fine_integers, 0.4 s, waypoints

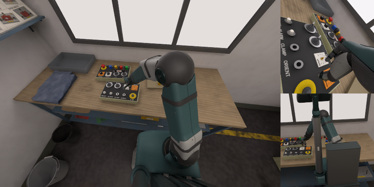R 507 326 113, 0 1 -100, 83 56 1, 23, tips 15 20 124, 15 73 125, 6 43 74. Base. Camera 12 180 747, 57 5 -82, 9 -100 0
50660,32588,11322,-14734,-27723,-153,2255,1475,2046,12448,1526,7291,12525,631,4309,7382,0,0,0

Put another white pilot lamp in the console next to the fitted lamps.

55123,17629,11139,-18513,-25390,-9,2105,1476,2106,12407,1528,7183,12529,629,4311,7395,-1,0,4
